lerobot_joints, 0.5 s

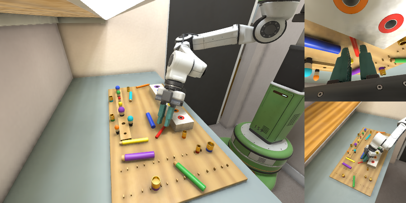R joints 42 77 -101 116 56 -61 37, 875 159 968, 36 35 -87, -70 71 0, 20. Torso joints 467. Camera 1030 531 1293, -24 -83 -51, -96 28 1
{"j1.pos": 42.2, "j2.pos": 77.3, "j3.pos": -101.5, "j4.pos": 116.4, "j5.pos": 55.9, "j6.pos": -60.7, "j7.pos": 36.9, "grip.pos": 21, "t1.pos": 467.3}

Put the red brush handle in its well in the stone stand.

{"j1.pos": 42.2, "j2.pos": 75.3, "j3.pos": -103.0, "j4.pos": 115.1, "j5.pos": 53.9, "j6.pos": -59.9, "j7.pos": 36.5, "grip.pos": 21, "t1.pos": 467.4}
